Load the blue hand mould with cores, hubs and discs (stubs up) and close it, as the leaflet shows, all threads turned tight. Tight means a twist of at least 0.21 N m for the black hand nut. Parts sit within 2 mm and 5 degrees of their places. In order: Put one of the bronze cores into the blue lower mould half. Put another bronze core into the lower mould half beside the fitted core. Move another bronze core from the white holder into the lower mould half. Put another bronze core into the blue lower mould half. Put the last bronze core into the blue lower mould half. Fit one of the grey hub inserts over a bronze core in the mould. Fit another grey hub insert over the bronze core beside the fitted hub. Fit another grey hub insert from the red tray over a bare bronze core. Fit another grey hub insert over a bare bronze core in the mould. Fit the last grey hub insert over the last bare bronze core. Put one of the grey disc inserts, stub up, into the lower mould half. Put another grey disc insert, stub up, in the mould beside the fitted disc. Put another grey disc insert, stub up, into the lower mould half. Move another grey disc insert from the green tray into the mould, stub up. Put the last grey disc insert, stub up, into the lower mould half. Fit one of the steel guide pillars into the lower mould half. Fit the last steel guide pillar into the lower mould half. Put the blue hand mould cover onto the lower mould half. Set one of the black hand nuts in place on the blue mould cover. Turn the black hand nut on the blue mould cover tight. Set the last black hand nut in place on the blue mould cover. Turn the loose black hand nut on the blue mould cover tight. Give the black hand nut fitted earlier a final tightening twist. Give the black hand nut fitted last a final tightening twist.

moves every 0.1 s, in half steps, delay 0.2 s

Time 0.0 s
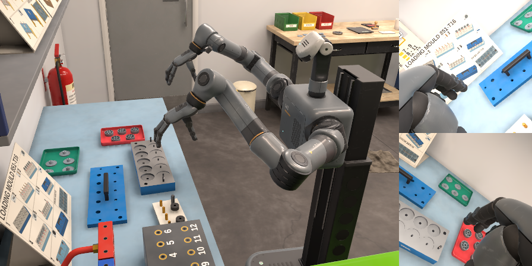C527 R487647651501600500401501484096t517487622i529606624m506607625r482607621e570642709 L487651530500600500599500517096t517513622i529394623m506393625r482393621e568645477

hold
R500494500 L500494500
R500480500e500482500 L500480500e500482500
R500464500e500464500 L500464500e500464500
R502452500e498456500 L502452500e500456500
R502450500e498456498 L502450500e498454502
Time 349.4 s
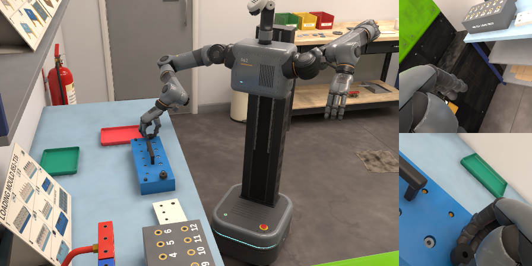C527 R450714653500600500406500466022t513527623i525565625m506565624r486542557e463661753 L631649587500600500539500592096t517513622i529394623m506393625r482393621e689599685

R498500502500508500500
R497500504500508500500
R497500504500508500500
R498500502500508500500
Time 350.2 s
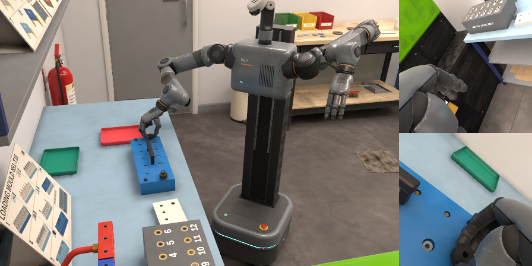C527 R450714653500600500403500477022t515527623i525565625m506565624r486542557e463664750 L631648587500600500539500592096t517513622i529394623m506393625r482393621e689599685

Rt512537484
hold
hold
hold
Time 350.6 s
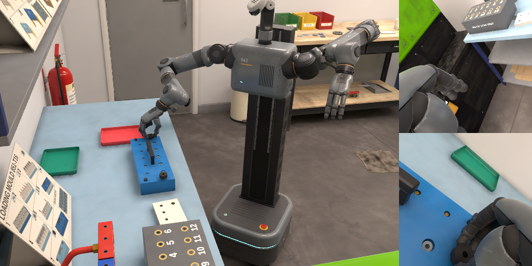C527 R450714653500600500403500476022t516527623i525565625m506565624r486542557e463664750 L630648587500600500539500592096t517513622i529394623m506393625r482393621e689599685

Rt508532488i499484494m500486494
Rt503514497i499493498m500494498
Rt499500500i500501500m500501500
Rt500499500i500501500
Rt501499500i500502500m500501500
Rt501499500i500502500m500502500
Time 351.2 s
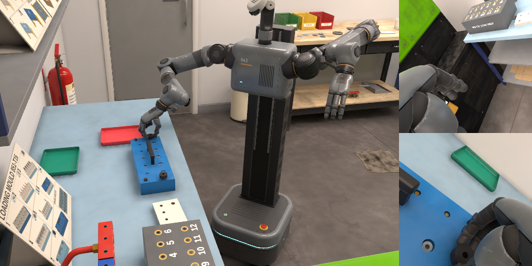C527 R450714653500600500403500477025t516525624i525566625m506566625r486542557e463664750 L630648587500600500539500592096t517513622i529394623m506393625r482393621e689599685

Rt501496500i500504500m500504500
Rt501492500i501509500m500509500r500499505
Rt500494500i501507500m500507500
Rt500497500i500504500m500504500r500499505
Rr500499505
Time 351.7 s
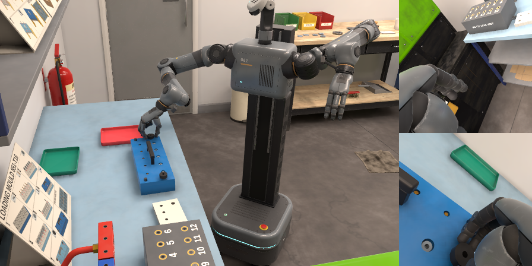C527 R450714653500600500403500477034t517521624i526572625m506571625r487542557e463664750 L630648587500600500539500592096t517513622i529394623m506393625r482393621e689599685

Rt500501500i500499500r500499505
hold
hold
Rr500500501
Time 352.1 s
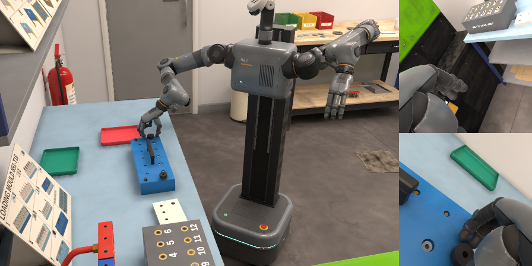C527 R450714653500600500403500477041t517518624i526576625m506575625r487540565e463664750 L630648587500600500539500592096t517513622i529394623m506393625r482393621e689599685

R500494500
R500484500
R500476502
R500472500
R501464492500498500500
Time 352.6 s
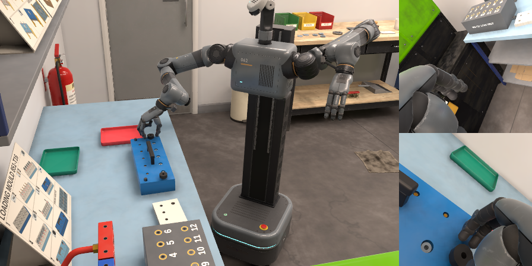C527 R450712653500600500403500477040t517518624i526575625m506575625r487540567e463664750 L630648587500600500539500592096t517513622i529394623m506393625r482393621e689599685

R502454478500496500500
R503456454500486500500
R504468427500474500500
R505474411500468500500
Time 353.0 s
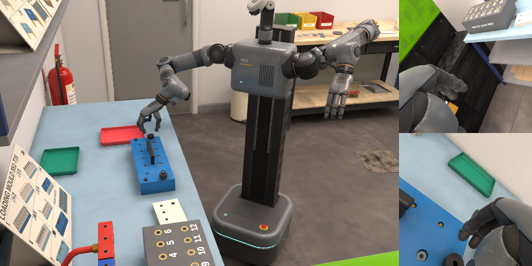C527 R450704651500600500403500476040t517518624i526575625m506575625r487540567e462662748 L630648587500600500539500592096t517513622i529394623m506393625r482393621e689599685

R506476403500468500500
R510480402500468500500e500498423
R515486401500468502500e504496423
R519492402498470502500
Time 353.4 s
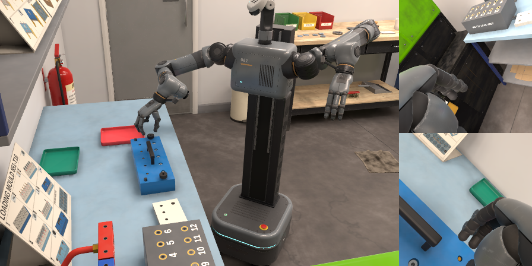C527 R451698633500600500411501455040t517518624i526575625m506575625r487540567e461663734 L630648587500600500539500592096t517513622i529394623m506393625r482393621e689599685

R522496402498470500500
R526502403498468500500
R530508404498470500500
R536514407498470500500
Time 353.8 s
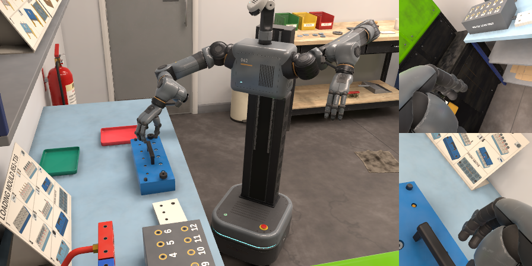C527 R455696611500600501424501435040t517518624i526575625m506575625r487540567e464663716 L630648587500600500539500592096t517513622i529394623m506393625r482393621e689599685

R538518407498470502500
R539522410498472502500
R541524412500472500500
R536528425500476500500
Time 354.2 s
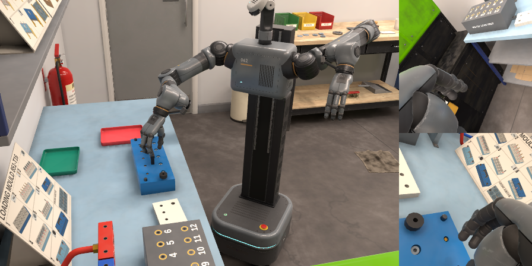C527 R463698590500600501441501419040t517518624i526575625m506575625r487540567e470663700 L630648587500600500539500592096t517513622i529394623m506393625r482393621e689599685

R527532444498482502500
R516534468498490502500
R506530489498496500500
R500518498
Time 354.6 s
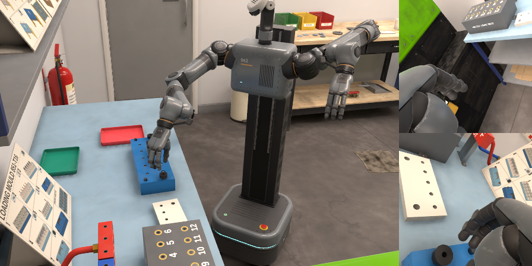C527 R471704574500600501456501410040t517518624i526575625m506575625r487540567e480662686 L631649587500600500539500592096t517513622i529394623m506393625r482393621e689599685

hold
R500502500
hold
Rt500502500i500497500m500498500
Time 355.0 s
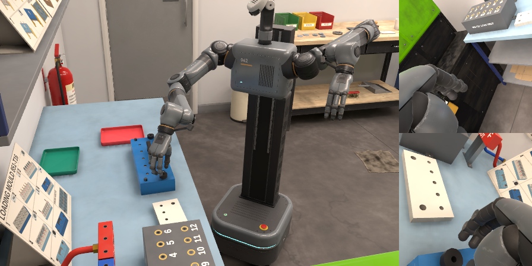C527 R472708572500600500458500409040t517518624i526575625m506575625r487540567e482663685 L630648587500600500539500592096t517513622i529394623m506393625r482393621e689599685

R502504500t500506500i499494500m500495500e498496502
R504512501m500495500
R504518501t500505500i499494500m500495500
R504524501t500505500i499494500m500495500
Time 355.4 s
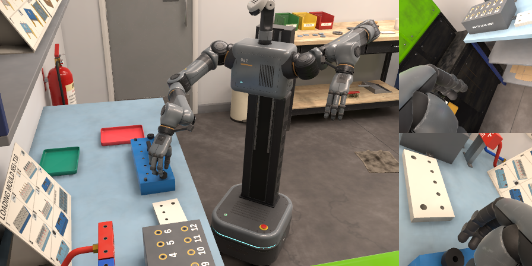C527 R472709572500600500458500409034t517521624i526571625m506572625r487540567e481663685 L630648587500600500539500592096t517513622i529394623m506393625r482393621e689599685

R502520500t500505500i499494500m500495500
R500516500t500500499i500498500m500495500
R500512500t501511497i499493498m500495498r500500499
R500508502500502500500t502525492i499487495m500490495r500500497
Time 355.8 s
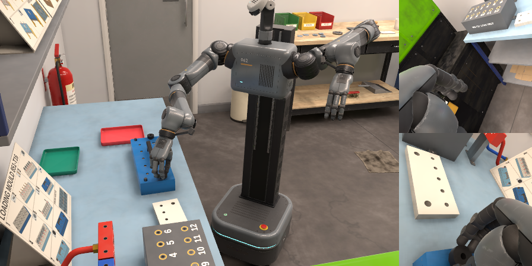C527 R473713572500600500458500409026t517525624i525566626m506567625r487540567e482664685 L630648587500600500539500592096t517513622i529394623m506393625r482393621e689599685

R500506502500508500500t504537485i498481492m500484492
R500504500500516500500i498481493r500500497
R498504500500520500500r500500497
R498502500500520500500r500500497
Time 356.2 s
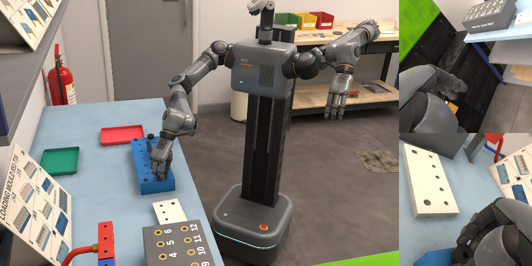C527 R473714572500600500454500411022t516527623i525565624m506566624r487540564e483665685 L631648587500600500539500592096t517513622i529394623m506393625r482393621e689599685

R498502502500520500500r500500497
R496504501500522500500
R496504501500522500500t509535486m500483493r500501497
R496502501500522500500
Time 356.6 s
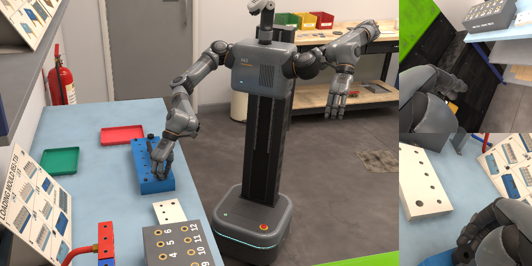C527 R473714572500600499441499419022t513527623i525564624m506567624r487540560e485665684 L631648587500600500539500592096t517513622i529394623m506393625r482393621e689599685

R496504501500522500500
R496504501500522500500t512535486r500501498
R496502501500522500500
R496502501500524500500
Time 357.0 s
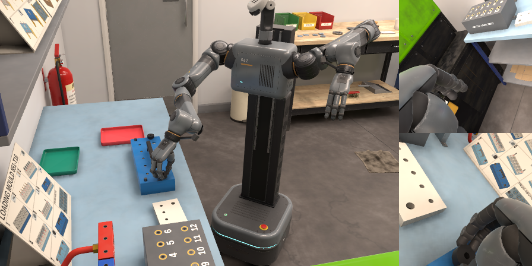C527 R473714572500600499430499429022t512527623i525564624m506567624r487541558e487666681 L631648587500600500539500592096t517513622i529394623m506393625r482393621e689599685

R495504503500524498500t513536485r500501500
R495502503500522500500
R495502503502522500500
R495502503502524500500
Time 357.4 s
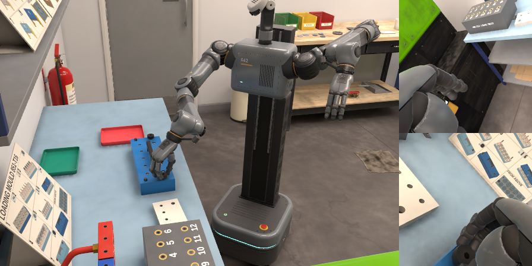C527 R473714572500600499420500441022t512527623i525564624m506567624r486543557e491665679 L631648587500600500539500592096t517513622i529394623m506393625r482393621e689599685

R495502503500524500500t514536485
R495502503500524500500
R497502504500518500500
Rt515536485
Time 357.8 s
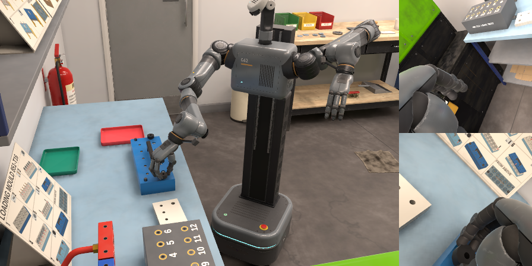C527 R473714571500600499412500453022t512527623i525564624m506567624r486543557e495664676 L631649587500600500539500592096t517513622i529394623m506393625r482393621e689599685

hold
hold
R500500502500500500500t515536484
hold
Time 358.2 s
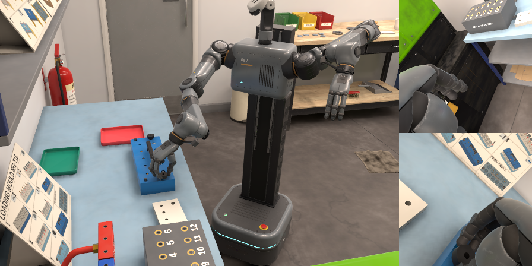C527 R473714571500600499410499457022t513527623i525564624m506567624r486543557e496664674 L631648587500600500539500592096t517513622i529394623m506393625r482393621e689599685

R498500502
Rt504532486m500481492
Rt495523490i499484494m500481492
Rt491518492i499484494m500483493
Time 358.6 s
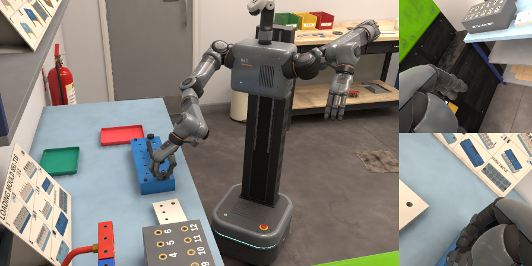C527 R473714571500600499410499456010t530537620i525561624m506566624r486543557e497664674 L630649586500600500539500592096t517513622i529394623m506393625r482393621e689599685

hold
Rt495512495i499489497m500488496
Rt499503499i500497499m500496499
Rt501499500i500501500m500500499
Rt500497500i500502499m500501499
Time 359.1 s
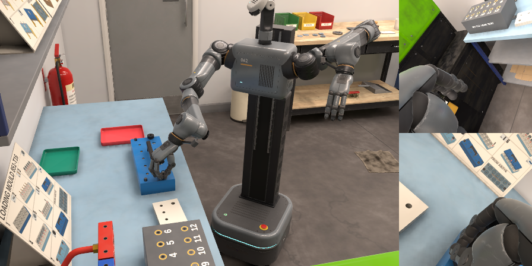C527 R473714570500600499410499457000t530545618i525559624m506565624r486543557e497663674 L630649586500600500539499592096t517513622i529394623m506393625r482393621e689599685

Rt499494501i500502499m500501499
Rt499493502m500501500
Rt496484504i501506500m500505500r500499502
Rt493473507i501512501m500511501r500499505
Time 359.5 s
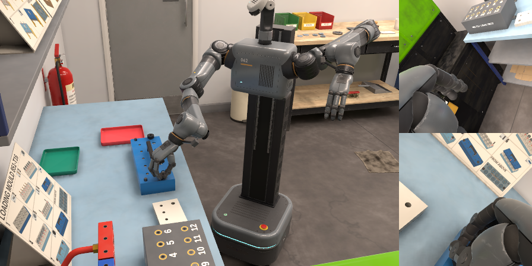C527 R473714571500600499410499457002t533547616i525563624m506568624r486543557e497664674 L630649587500600500539500592096t517513622i529394623m506393625r482393621e689599685

Rt484468506i501514500m500511500r500499505
Rt483470504i501507501m500505501r500499505
Rt489490501m500498500r500499505
Rt497502500r500499504
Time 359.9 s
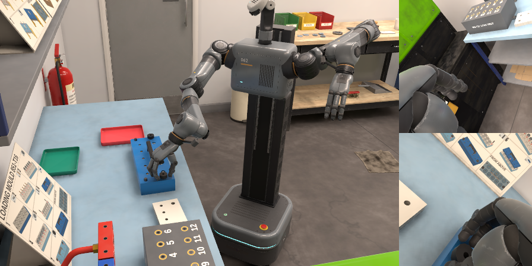C527 R473714572500600499410499457041t522519623i526576624m506578624r487542561e497664674 L630648587500600500539500592096t517513622i529394623m506393625r482393621e689599685

R502498498t501508500i500499500r500499503 L502500500
hold
R502500500
hold
